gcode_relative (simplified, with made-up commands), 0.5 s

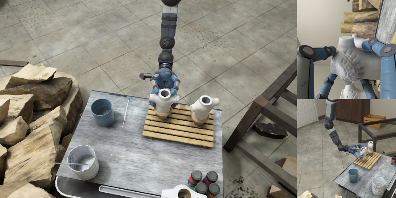R 251 -61 151, 96 -23 14, 26 68 -69, 75, tips 0 -40 145, 53 -1 146, -1 51 146, -40 1 146. Base. Camera 745 -207 815, -59 10 -80, 15 99 1

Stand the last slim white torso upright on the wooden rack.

G91 G1 X0.4 Y0.0 Z-6.9 A0.2 B-0.1 C0.0 S59.6
